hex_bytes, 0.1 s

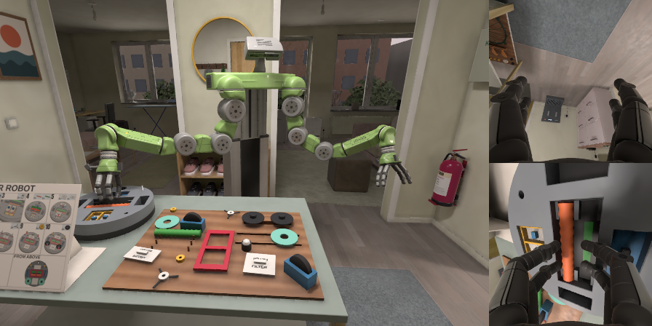R -543 416 857, 4 92 -39, -10 39 91, 29, tips 19 -22 146, 18 24 146, -18 24 147, -18 -22 146. L 732 472 1090, 9 90 -43, 98 0 20, 126, tips 18 74 147, 18 -74 147, -18 -74 147, -18 74 147. Base. Camera 506, 0 31 95, 100 1 0

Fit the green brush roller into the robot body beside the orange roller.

7F67F17F8800800800C198007F27FB80080F8048008138008007E77F7800800800800800800000800800800800800800800800800800800800800800800
